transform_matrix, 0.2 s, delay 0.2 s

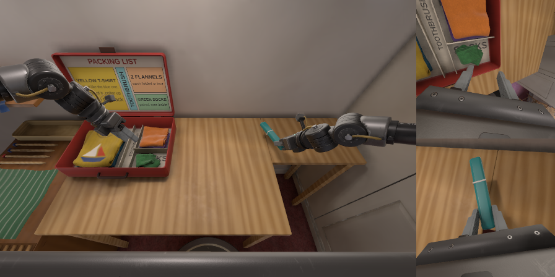R 567 -322 101, 53 22 -82, 38 -93 0, 29. L 511 300 198, -2 -43 -90, -33 -85 41, 53. Base. Head 0 52. Camera 125 0 691, 62 0 -79, 0 -100 0
right matrix: 0.759 0.377 0.531 0.567 0.308 -0.926 0.218 -0.322 0.574 -0.001 -0.819 0.101; gripper: 0.029
left matrix: 0.945 -0.328 -0.015 0.511 -0.302 -0.849 -0.434 0.300 0.129 0.414 -0.901 0.198; gripper: 0.053
base: 0.000 0.000 0.000
head: 0.002 0.906

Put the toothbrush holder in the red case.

right matrix: 0.659 0.594 0.461 0.545 0.487 -0.804 0.340 -0.270 0.573 0.001 -0.819 0.116; gripper: 0.020
left matrix: 0.823 -0.568 -0.007 0.504 -0.522 -0.750 -0.406 0.252 0.226 0.338 -0.914 0.211
